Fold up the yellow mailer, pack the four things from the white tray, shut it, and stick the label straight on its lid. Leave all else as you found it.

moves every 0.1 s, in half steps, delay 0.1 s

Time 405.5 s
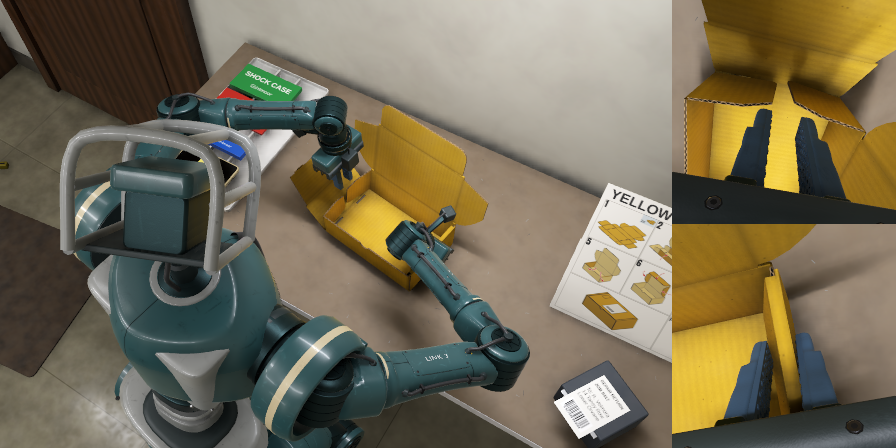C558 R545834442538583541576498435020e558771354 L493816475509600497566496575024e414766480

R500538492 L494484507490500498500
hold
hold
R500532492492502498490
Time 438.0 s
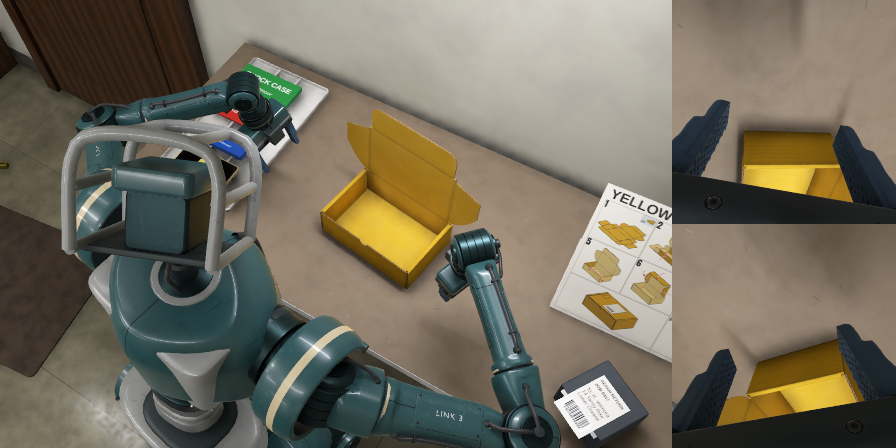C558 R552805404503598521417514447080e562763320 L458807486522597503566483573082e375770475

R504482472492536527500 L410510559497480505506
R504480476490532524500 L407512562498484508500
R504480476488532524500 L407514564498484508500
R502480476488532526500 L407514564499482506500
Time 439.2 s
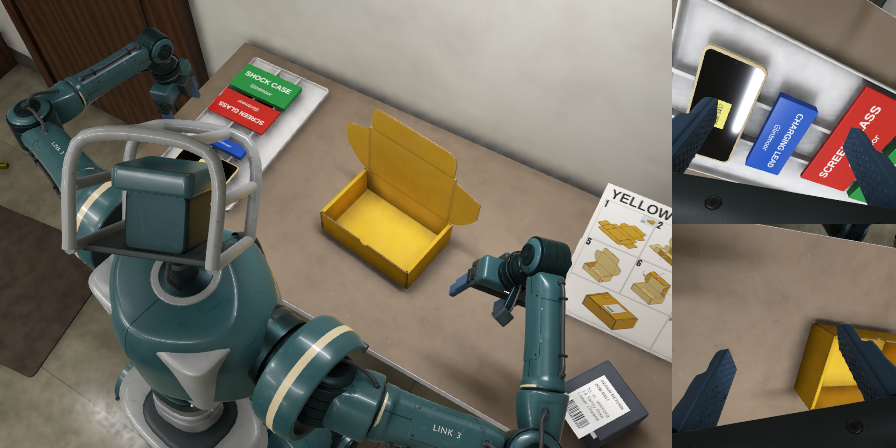C558 R554791388459590513413457524080e561757309 L396815527507600501531497595099e350752464

R503478480490532526500 L408512561498482508506
R502478482490532524500 L410514559498482508500
R502480482491530522500 L417514555498484508500
R502484484492524519500 L434510544499488506500
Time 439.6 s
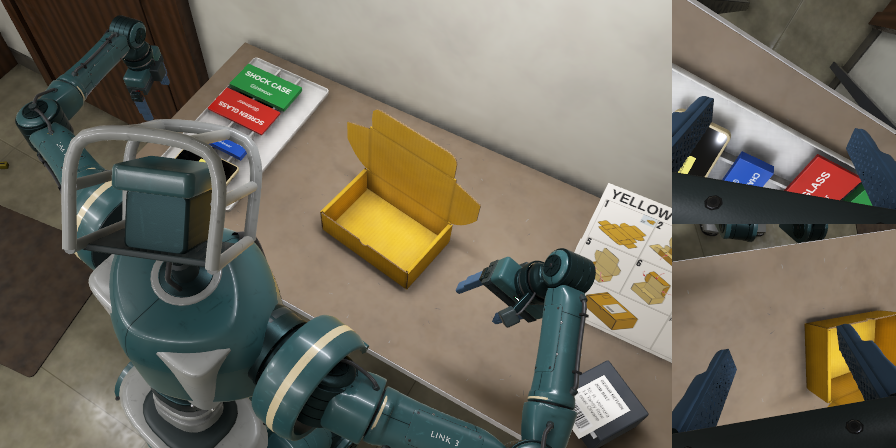C558 R555786385448584517428446544080e560756306 L379817538502600500520499598105e353755466

R502488490495516513500 L454508530499492504500
R501494494499508506500 L477504517
R500498498500502502500 L492502506501498502500
hold
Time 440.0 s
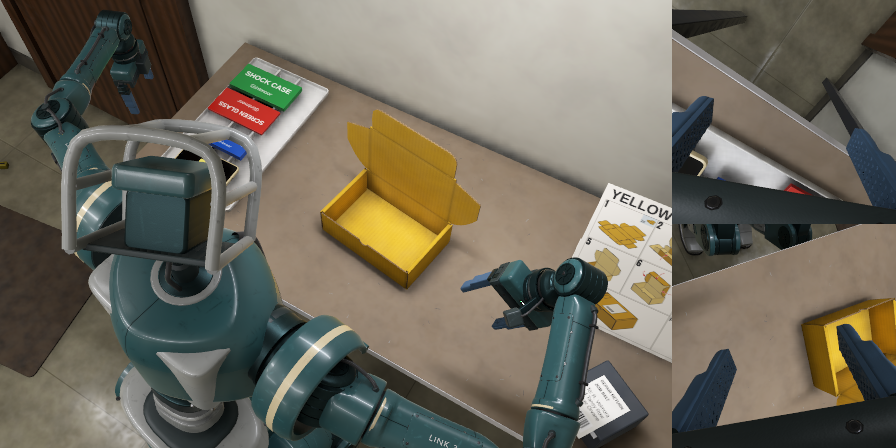C558 R555784383444580521438443553080e559754303 L371818543500600500515500599105e358758469

hold
B500500499
B500503491
B499509477
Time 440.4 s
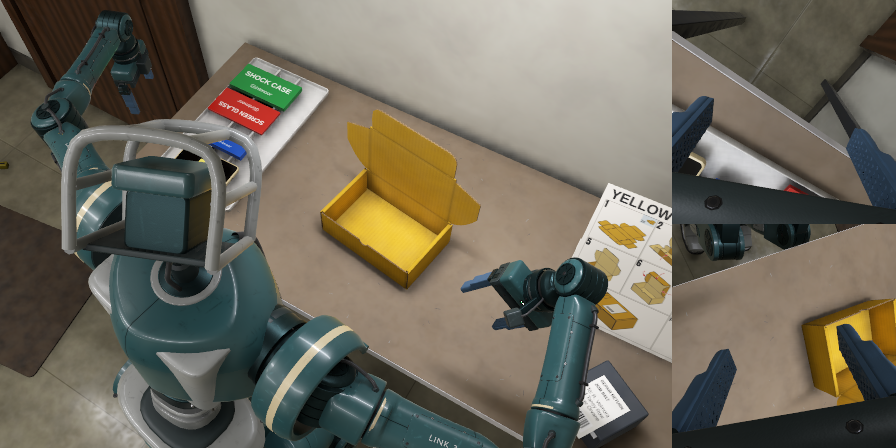C558 R555784382444580520438443553080e559754303 L371818544500600500515500599105e358758469

L502500500 B499515460
B499521446
B500525436
B500527431
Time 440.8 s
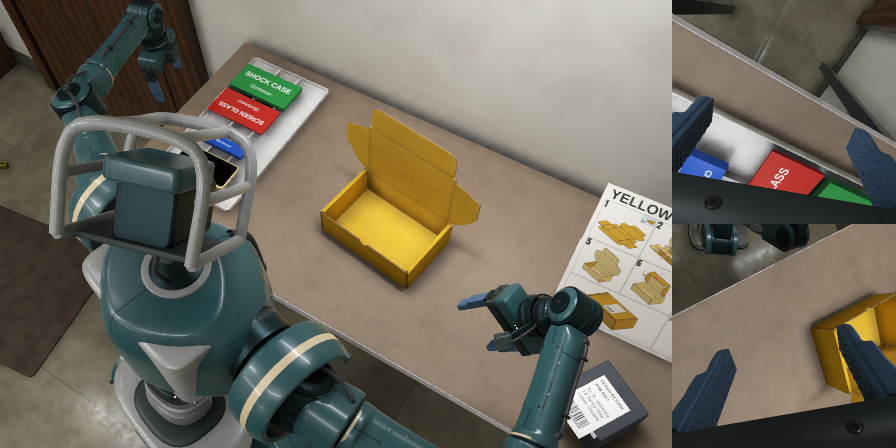C558 R552784371447580527445443561080e548754294 L390818555500600500528500596105e365758480

B500527430
B500525434
B500522442
B500517454
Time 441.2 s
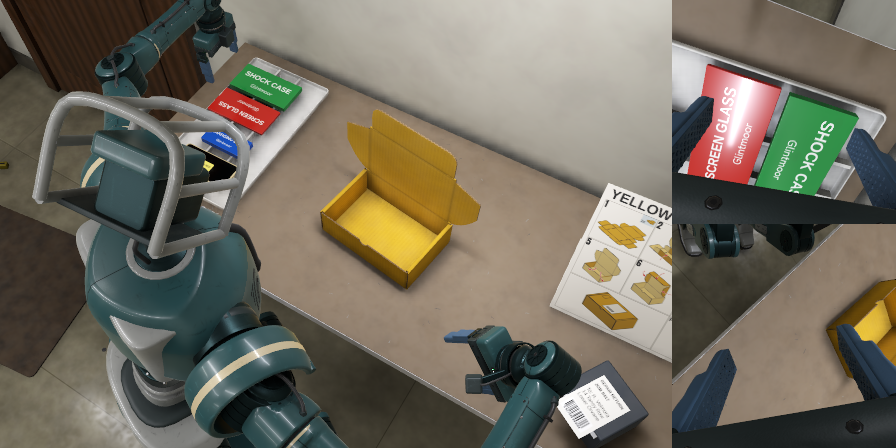C558 R542784354454580538460443571080e519754278 L424818569500600500548500588105e387758504

B500511470
B500505487
hold
hold
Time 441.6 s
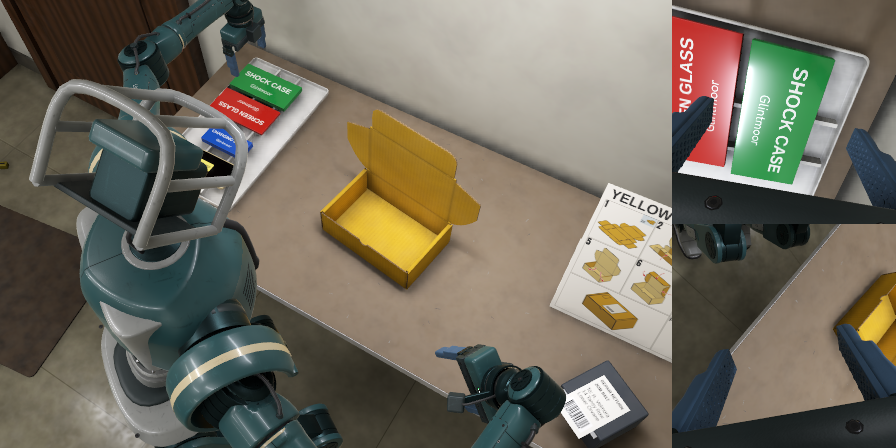C558 R540784350456580541464443573080e512754275 L434818571499600500553500585105e393758508

hold
hold
L512522493500500500495
L526546486500502500487
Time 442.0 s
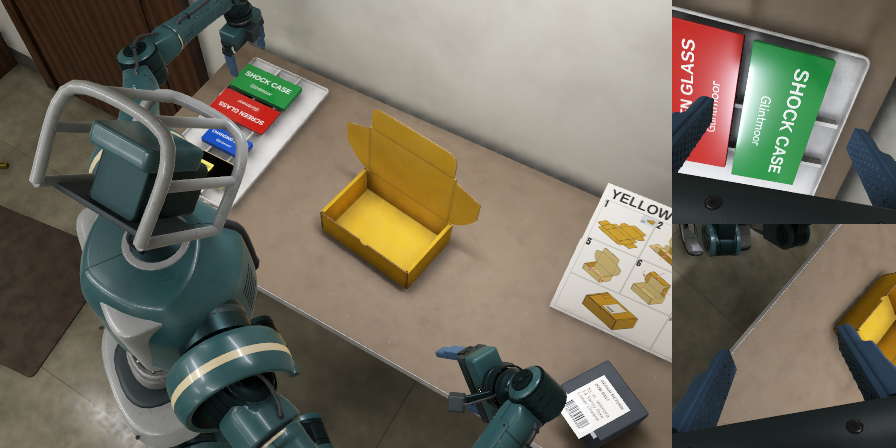C558 R540784350456580541463443573080e512754275 L434820570500600500552500585101e393759508

L536562480
L536564480
L526554486
L514538493
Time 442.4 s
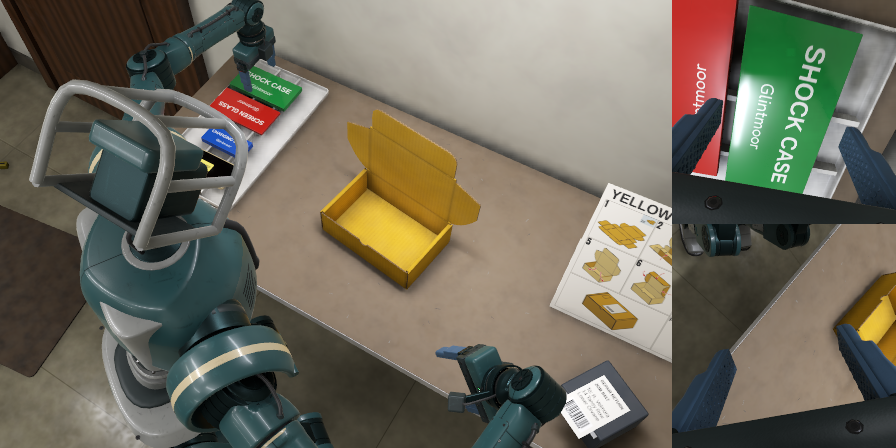C558 R540784351456580541463443573080e512754275 L441832566500600500554500584092e397765507

L505526497
L500522498
L500518500
L500514500
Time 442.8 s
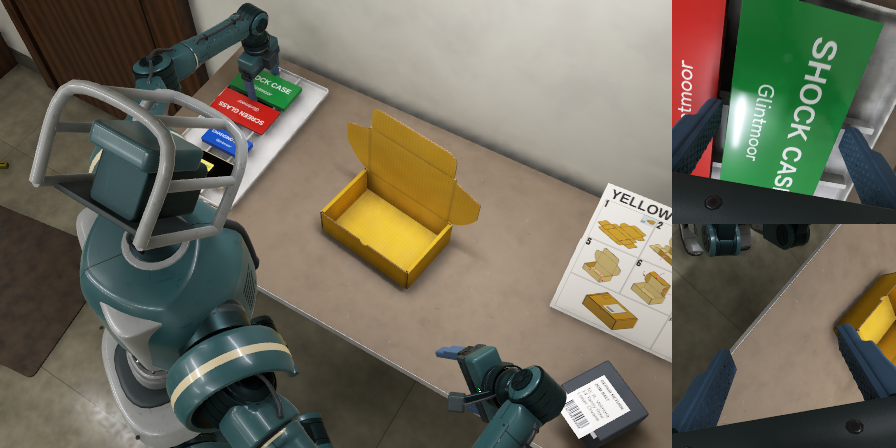C558 R540784351456580541463443573080e512754275 L442837566500600500554500584092e398766507

hold
hold
L500510500500502498460
L500508500500502498460
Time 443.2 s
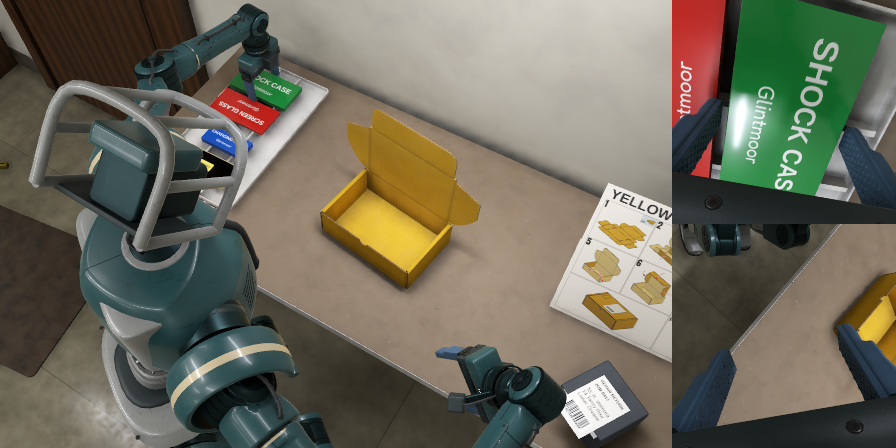C558 R540784350456580541463443573080e512754275 L442837566499600500554501584092e399767507

L501508502500500498460
L501508502502500499490
L501508502502500499490
L501508502502500500490
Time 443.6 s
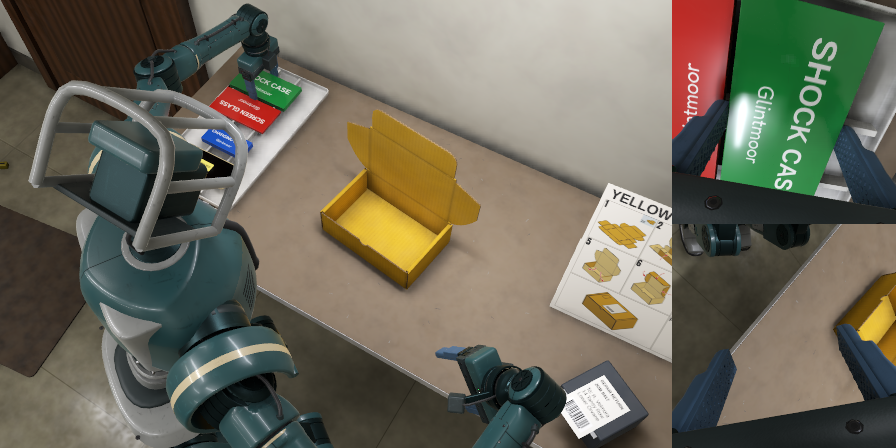C558 R540784350456580541463443573080e512754275 L442837566500600500554501584082e399767507

L501508502500500500490
hold
hold
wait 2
L500496502
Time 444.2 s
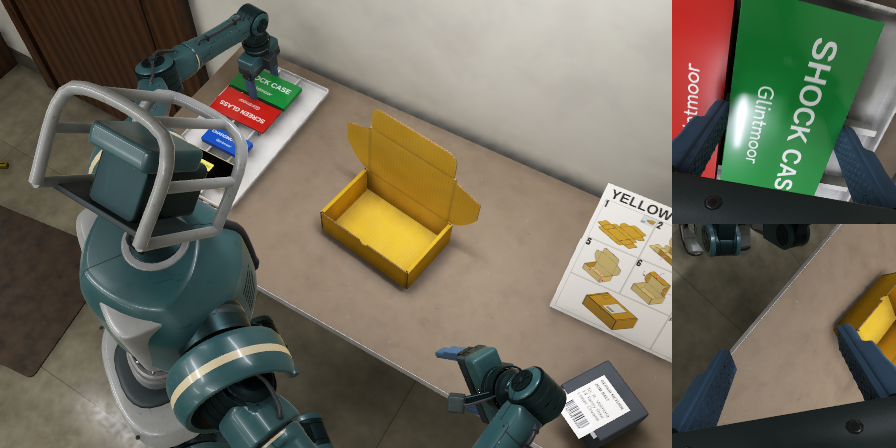C558 R540784350456580541463443573080e512754275 L442837566500600499554501584082e399767507

L500480500
L501458494
L506440483500502498500
L514434468
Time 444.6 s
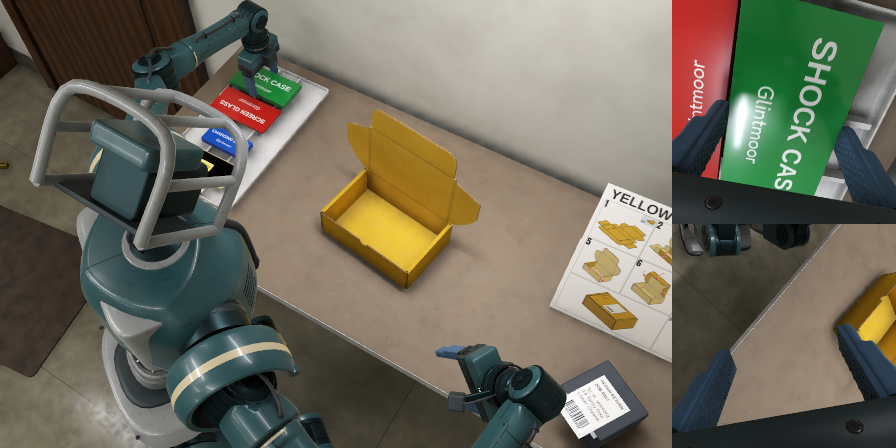C558 R540784351456580541464443573080e512754275 L442831565500600500554500584082e395764507

L520438449500504500500
L527454428500504502500
L533468413500506500500
L537482404498506500500
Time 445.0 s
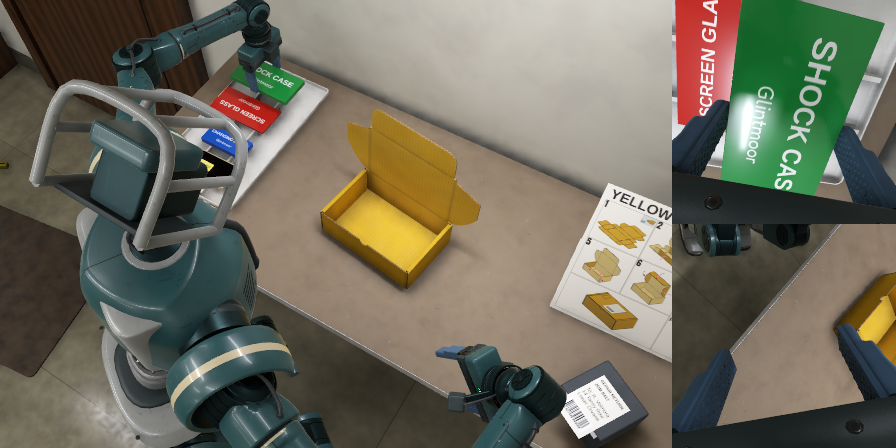C558 R540784351456580541463443573080e512754275 L446821555500600501556500583082e389758507

L538492400498506500500
L540498399498506500500
L541498397500508500500
L541496397500508500500
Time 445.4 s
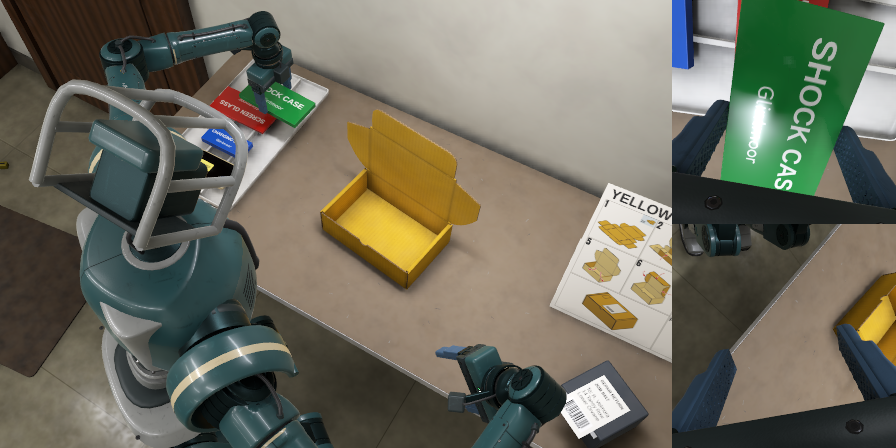C558 R540784351456580541463443573080e512754275 L455818532500600500560500580082e384755506

L540496399498506500500
L540498399498506500500e522518503
L540498399498506500500e530526503
L546496402498506500500
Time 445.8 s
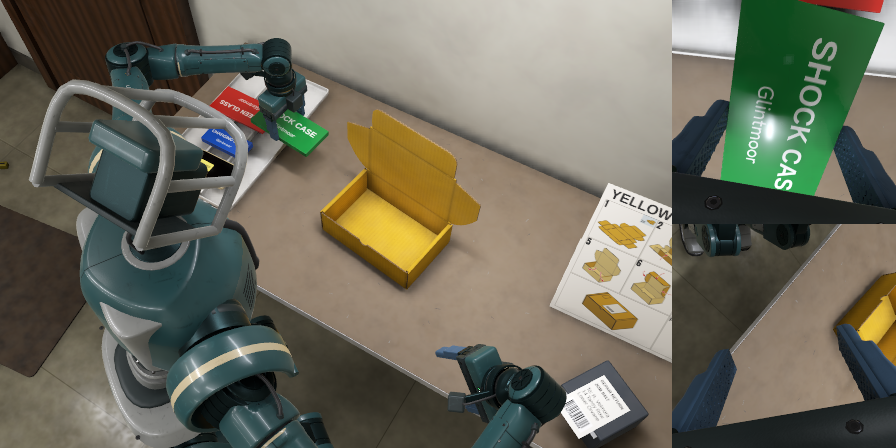C558 R540784351456580541463443573080e512754275 L463818510500600501564499577082e389759507

L552498410500506502500
L563500416
L574500423
L581500427498500500500
